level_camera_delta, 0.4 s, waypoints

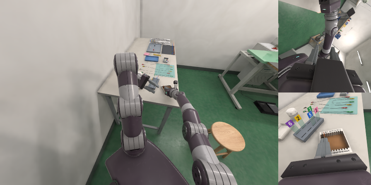R 249 610 609, -19 48 86, 98 0 22, 0. L 111 452 448, 85 36 -39, 47 -85 24, 40. Camera 648, 0 74 68, 100 0 0

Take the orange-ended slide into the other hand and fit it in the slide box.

R500502501500500500510 L500500500
